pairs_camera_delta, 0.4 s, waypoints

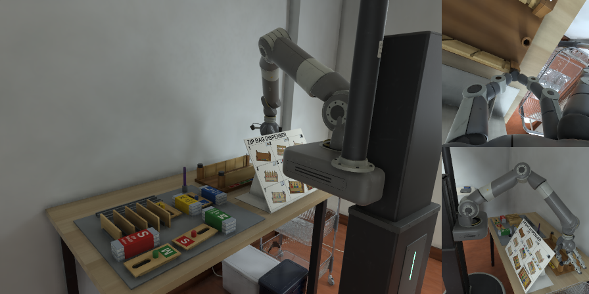R 250 38 1461, 0 96 28, 43 -25 87, 10, tips 0 -19 176, 30 125 157, 0 14 179, -30 125 157. Base. Camera 493, 2 -97 -24

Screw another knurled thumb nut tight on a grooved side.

position x=+0 y=+13 z=+3 rotation rx=-0.3 ry=+0.4 rz=+0.1 grip=-10 thumb thumb_x=+0 thumb_y=+13 thumb_z=-5 index index_x=+0 index_y=-4 index_z=+4 middle middle_x=+0 middle_y=-22 middle_z=-9 ring ring_x=+0 ring_y=-5 ring_z=+4 | base forward=+0 left=+0 turn_left=+0.0
